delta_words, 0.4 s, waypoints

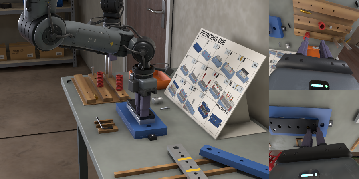R 33 535 1212, 0 100 0, 50 0 -87, 18. L -85 450 1565, 0 100 0, -30 0 96, 40. Base. Camera 605, 0 35 94, 100 -1 0

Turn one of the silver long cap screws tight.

R right 2 up 2 ccw 42 L right 0 B500500500
